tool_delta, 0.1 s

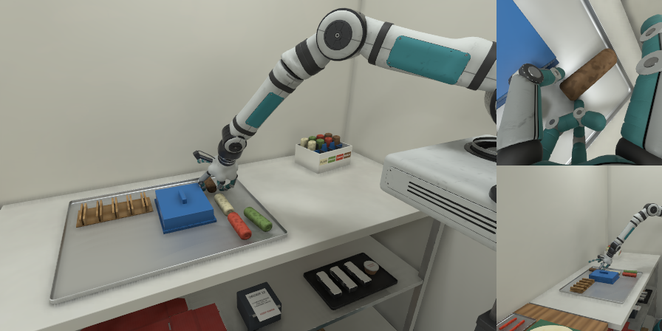R -114 491 970, -28 86 43, 89 7 45, 106, tips 0 -49 147, 111 -36 130, 69 95 129, -10 13 147, 20 6 93. Base. Camera 1375, 0 39 92, 100 0 0

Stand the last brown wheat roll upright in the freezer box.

R500500500500500500495t500508500i500500500m500500500r502498500l500500500 B500500500
